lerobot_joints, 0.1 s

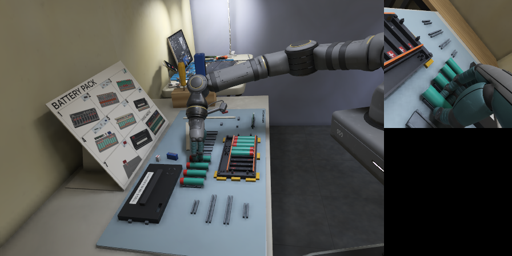R joints 61 97 81 58 -46 73 -88, 542 -129 27, 4 11 -99, 27 96 12, 14, tips 13 27 104, 18 53 105, 4 53 105. Torso joints 534. Base. Camera 554 582 481, 0 -89 -45, -99 6 -12
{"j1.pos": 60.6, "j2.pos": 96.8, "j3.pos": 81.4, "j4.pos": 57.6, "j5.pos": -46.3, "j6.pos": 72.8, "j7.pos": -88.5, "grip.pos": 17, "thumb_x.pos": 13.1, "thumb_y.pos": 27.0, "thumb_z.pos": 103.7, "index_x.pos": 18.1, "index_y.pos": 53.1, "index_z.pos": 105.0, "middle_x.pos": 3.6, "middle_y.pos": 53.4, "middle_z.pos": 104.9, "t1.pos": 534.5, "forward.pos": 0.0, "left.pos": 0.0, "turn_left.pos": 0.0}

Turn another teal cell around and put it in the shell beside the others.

{"j1.pos": 63.3, "j2.pos": 94.8, "j3.pos": 81.8, "j4.pos": 62.2, "j5.pos": -46.1, "j6.pos": 70.7, "j7.pos": -84.1, "grip.pos": 1, "thumb_x.pos": 13.9, "thumb_y.pos": 36.5, "thumb_z.pos": 100.6, "index_x.pos": 17.7, "index_y.pos": 45.6, "index_z.pos": 102.9, "middle_x.pos": 3.7, "middle_y.pos": 48.7, "middle_z.pos": 103.1, "t1.pos": 534.7, "forward.pos": 0.1, "left.pos": -0.1, "turn_left.pos": 0.0}
